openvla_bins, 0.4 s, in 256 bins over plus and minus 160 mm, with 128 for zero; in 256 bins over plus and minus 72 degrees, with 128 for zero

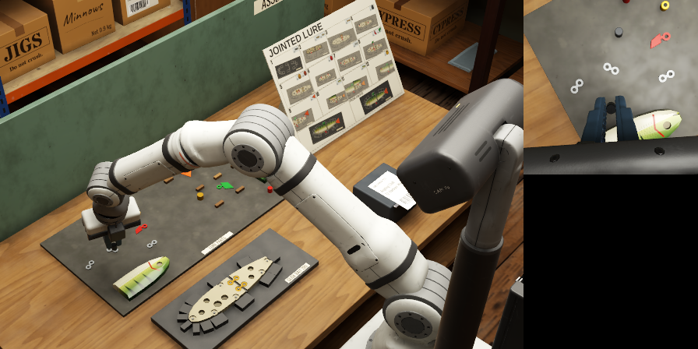R -319 143 1702, -12 55 83, 91 -27 31, 10. Base. Camera 1312, 0 -75 -66

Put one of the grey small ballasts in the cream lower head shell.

201 165 88 128 141 139 18 128 128 128
